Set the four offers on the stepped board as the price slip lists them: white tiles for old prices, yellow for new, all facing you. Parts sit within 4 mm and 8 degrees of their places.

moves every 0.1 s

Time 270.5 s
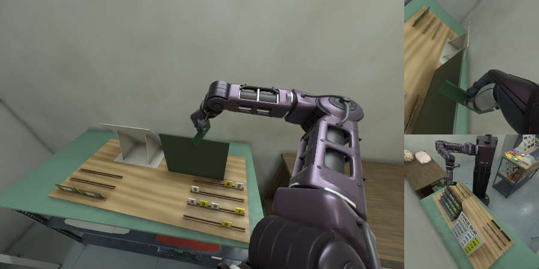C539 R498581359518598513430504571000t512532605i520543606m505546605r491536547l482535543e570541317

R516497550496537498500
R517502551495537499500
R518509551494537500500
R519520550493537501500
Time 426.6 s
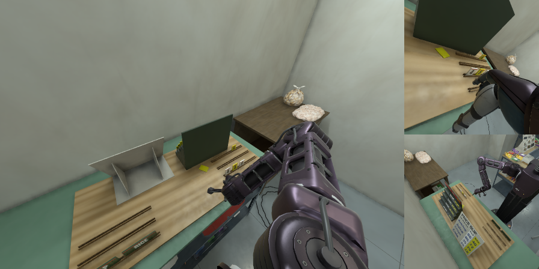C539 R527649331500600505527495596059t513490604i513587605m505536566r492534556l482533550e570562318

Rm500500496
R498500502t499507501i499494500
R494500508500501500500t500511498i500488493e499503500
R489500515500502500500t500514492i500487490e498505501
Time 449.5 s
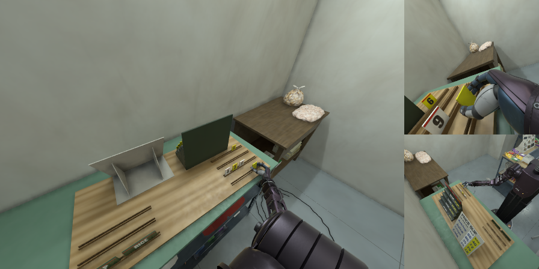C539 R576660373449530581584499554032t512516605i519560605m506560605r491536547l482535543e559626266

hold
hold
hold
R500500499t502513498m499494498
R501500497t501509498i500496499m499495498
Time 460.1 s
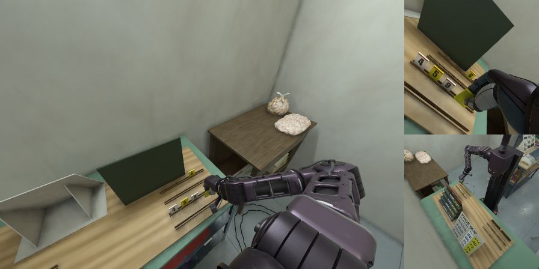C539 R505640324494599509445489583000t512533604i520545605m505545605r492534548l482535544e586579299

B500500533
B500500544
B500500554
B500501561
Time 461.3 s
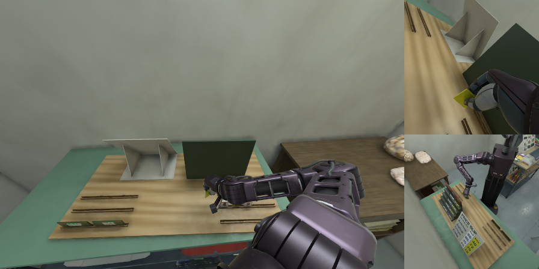C539 R506641324494599509445490583000t512533604i520545605m505545605r492534548l482535544e586579298

R500500499 B500500560
B500500554
B500500543
B500501532
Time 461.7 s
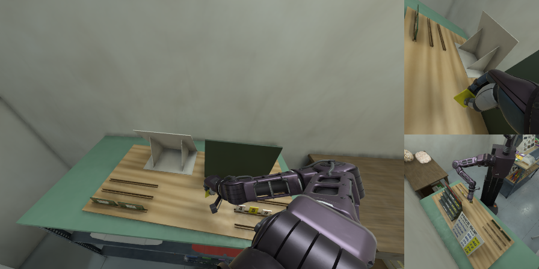C539 R506641324494599509445490583000t512533604i520545605m505545605r492534548l482535544e586579298

B500501521
B500500510
hold
hold
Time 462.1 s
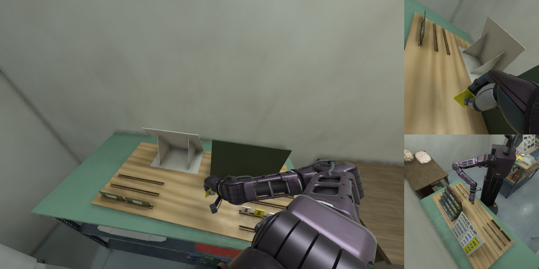C539 R506641324494599509445490583000t512533604i520545605m505545605r492534548l482535544e586579299

hold
hold
hold
R496500506500498503500
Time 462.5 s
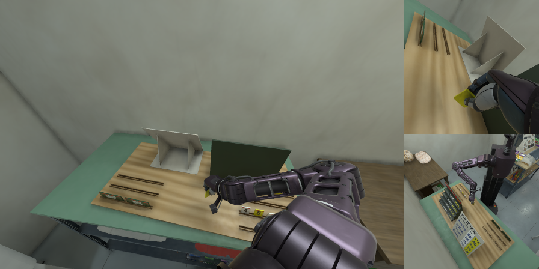C539 R505641324494599509445489583000t512533604i520545605m505545605r492534548l482535544e586579299

R492502514500495508500
R487509526499490513500
R483515534499487517500t499509497r500501499l500501499
R481512535499486516500
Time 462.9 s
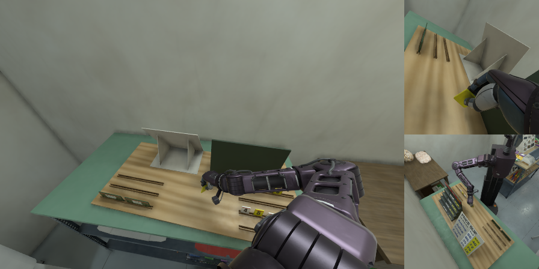C539 R501644333478597506438482576000t512533604i520545605m505545605r492535548l482535543e586579299

R481505530499487514500
R482499527499487512500
R482495526499488510500
R483480524500490507500e485481524
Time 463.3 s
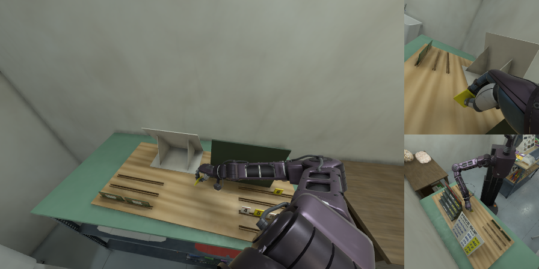C539 R493645343462592499429472565000t512533604i520545605m505545605r492535547l482535543e580580305

R485465520501492503500e490473520
R488452514501493499500
R491442509502495496500
R494435505502497493500
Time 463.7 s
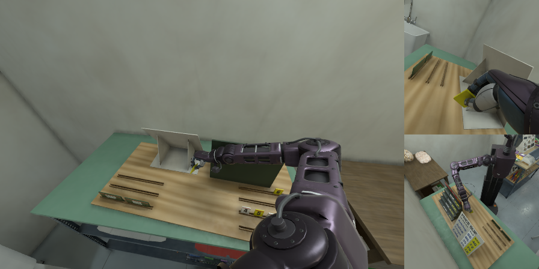C539 R489628350462592496424471558000t512533604i519545605m505545605r492535547l482535543e578569311

R498432503502499492500
R504432505501501491500
R512435509500503491500
R521440514497504491500
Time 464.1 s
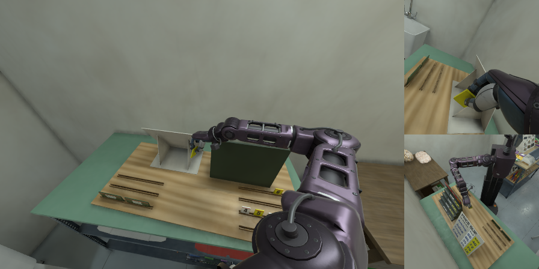C539 R491602353473596498421479558000t511533604i519545605m505545605r492535547l482535543e580561310

R532450522494507493500
R540462529491509495500
R548477535489512497500
R551490539487515499500
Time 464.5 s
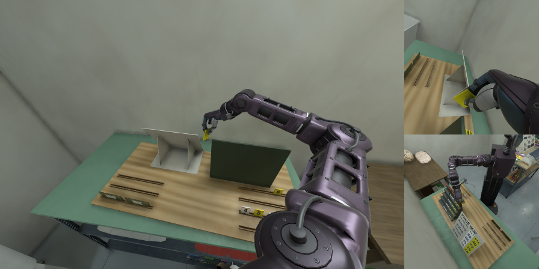C539 R506586364479597490427491568000t511533604i519545605m505545605r492535547l482535543e582557309

R552503540487517501500
R550514540488519501500
R548525540489522499500t501510497r499501500
R542534537490526496500
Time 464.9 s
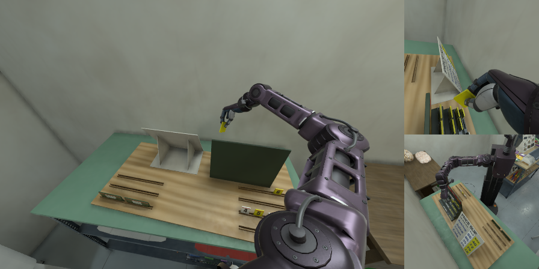C539 R526590379474594479447504585000t511533604i519545605m505545605r492536547l482535543e580558310

R532545532491529491500
R521554526492530486500
R507561518492528482500
R497566511492525481500e472520518
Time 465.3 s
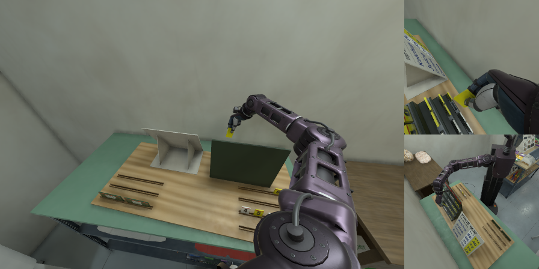C539 R536609390480595476484521596000t511533604i519545605m505545605r491536547l482536543e574564315

R491568506493520482500e468523518
R489565503495515485500e468522515
R490560500496510489500e470524511
R493551499498505493500
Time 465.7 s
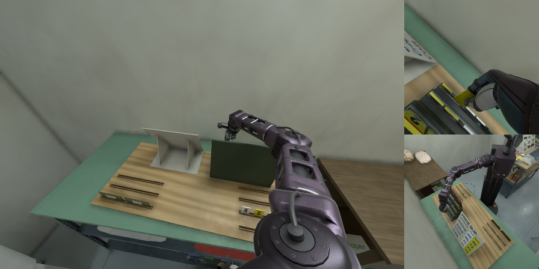C539 R533634391492595470510531595000t511533604i519545605m505545605r491536547l482536543e562572321

R496539498499502496500
R498525498t502510497
R499512498
hold
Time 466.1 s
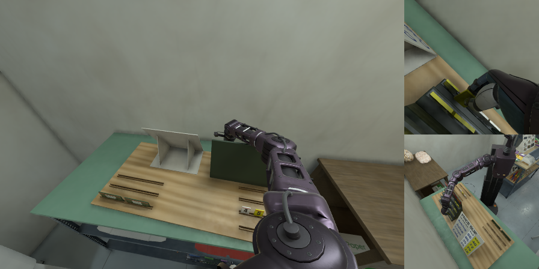C539 R532646391495595469513532594000t512533605i520545605m505545605r491536547l482536543e557578322

hold
hold
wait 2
R500499498
R500498498
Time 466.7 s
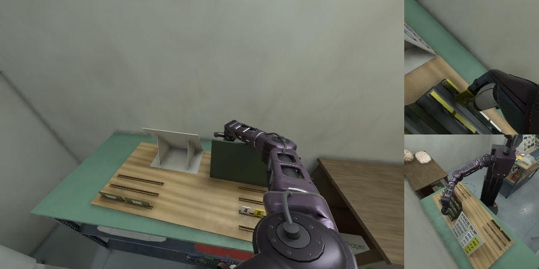C539 R532646391495595469513531594000t512533605i520545605m505545605r491536547l482536543e557578322

hold
hold
hold
hold
Re499493502
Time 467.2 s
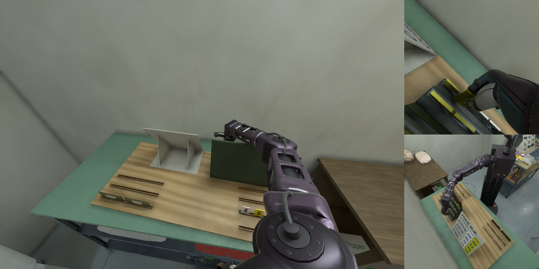C539 R532646391495595469513531594000t512533605i520545605m505545605r491536547l482536543e557578322

Re498489505
Re499487504
Re498488504
Re497488504
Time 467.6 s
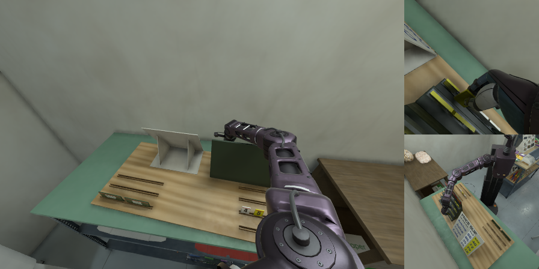C539 R532646391495595469513531594000t512533605i520545605m505545605r491536547l482536543e557573323

R499499498e496489505
Re496489504
Re495489505
R500499499
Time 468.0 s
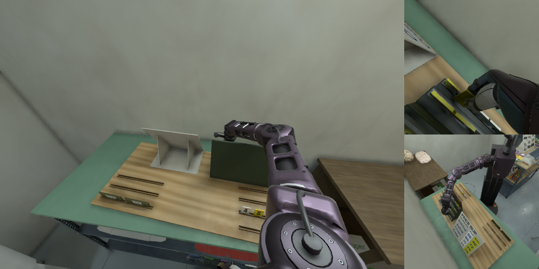C539 R532646391495595469513531594000t512533605i520545605m505545605r491536547l482536543e555568325

hold
hold
hold
R500500500500500499500
R500500503500501498500
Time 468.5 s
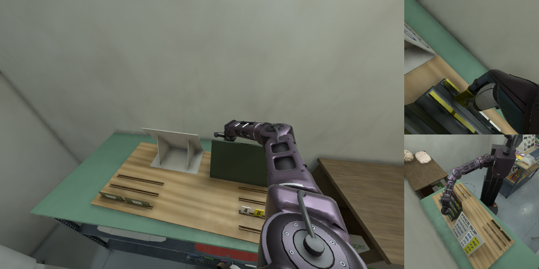C539 R533646391496595469513531594000t512533605i520545605m505545605r491536547l482536543e555568325

R500501504
R500501505
R500501504500500498500
R500501502
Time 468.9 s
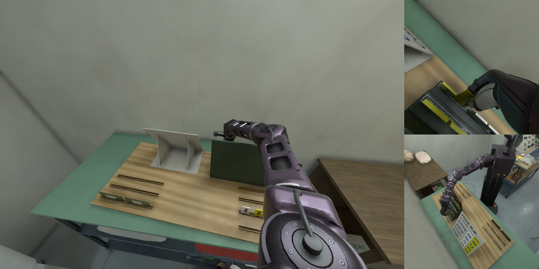C539 R533647393497595469514531594000t512533605i520545605m505545605r491536547l482536543e551569326

R499501500
R500502499
R500503499
R500504498
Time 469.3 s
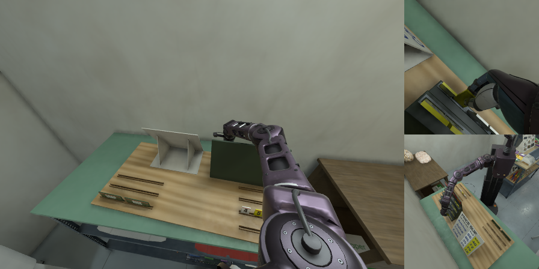C539 R533648394498595469514531594000t512533605i520545605m505545605r491536547l482536543e550570327

R499504498
R499503497
R499501494
R499500492
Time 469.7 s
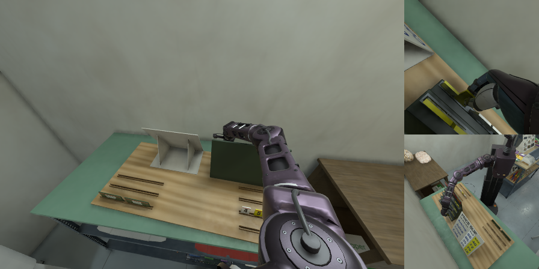C539 R533649393498595469514531594000t512533605i520545605m505545605r491536547l482536543e550571326

R498501493
R498502494
R499502494
R499502494
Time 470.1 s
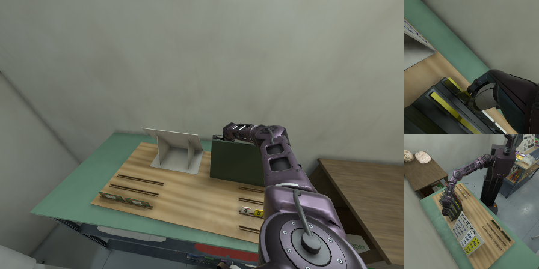C539 R532650391498595469514531594000t512532605i520545605m505545605r491536547l482536543e552570326

hold
hold
hold
Rt501507498i500497500m500497499
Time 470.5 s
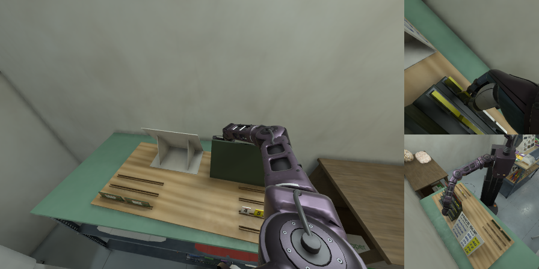C539 R532651391498595469515531594001t512532605i520546605m505545605r491536547l482536543e552570325

Rt500501500i500499500m500499500
Rt500498500i500502500m500502500
Rt500497500i500504500m500504500
Rt500493500i500508500m500508500r500499501l500499501
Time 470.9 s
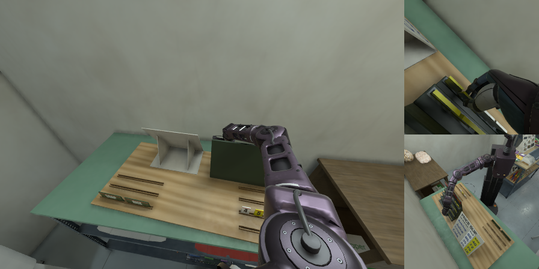C539 R532651390498595469514531594007t512529605i520549606m505548605r491536547l482535543e552570326

Rt500494500m500507500r500500503l500498504
Ri500503500m500504500r500499503l500499503
Rt500499499r500499506l501499504
Rl501499503
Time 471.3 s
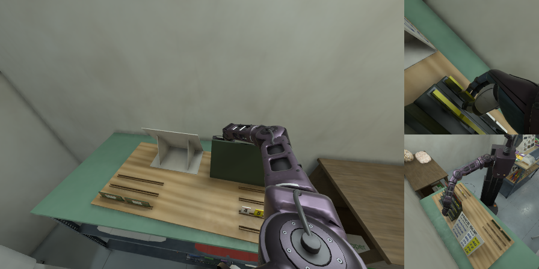C539 R532651390498595469514531594016t512524605i520553606m505553605r491534552l482533547e552570326

Rr500499504l501499503
R499495499r500500502
R500487499r500500501l500500501
R500476499501500500500t500501500l500500501
